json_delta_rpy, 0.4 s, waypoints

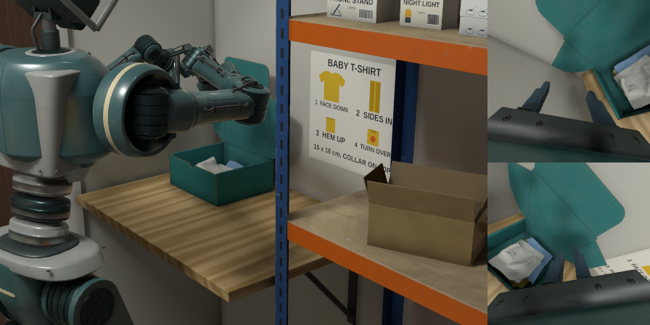R 665 6 290, 80 -3 -59, 43 -67 61, 20. L 703 224 290, 77 3 -64, -56 -44 -70, 70. Base. Camera -936 -1166 754, 77 55 -31, 58 -81 -1

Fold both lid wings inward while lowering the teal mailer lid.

{"right": {"position": {"x": -7.5, "y": -16.5, "z": 0.0}, "rotation": {"roll": 5.9, "pitch": 5.1, "yaw": -7.7}}, "left": {"position": {"x": 0.0, "y": 0.0, "z": -0.2}}, "base": {"forward": 0.4, "left": -0.1, "turn_left": 0.0}}
